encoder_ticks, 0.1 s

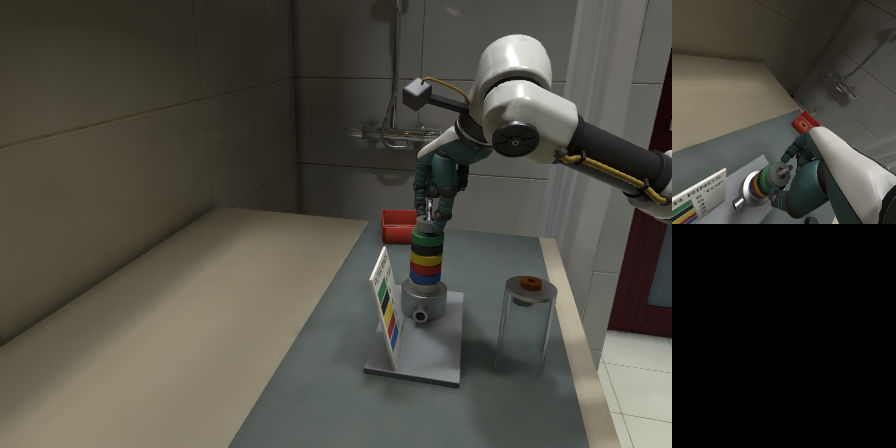R joints 38 -4 75 -39 -97 71, 576 -292 169, 11 3 -99, 23 -97 -1, 24, tips 14 21 124, 15 73 125, 6 46 63, -10 42 56, -22 41 51. Torso joints 448. Base. Camera 718 346 410, -2 -93 -37, -100 2 -1
2482,1998,2902,1610,948,2858,24,14,21,124,15,73,125,6,46,63,-10,42,56,-22,41,51,448,0,0,2048

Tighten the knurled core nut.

2415,2046,3043,1781,1032,2560,25,14,20,124,15,74,125,6,46,69,-10,40,62,-22,39,56,448,0,0,2048
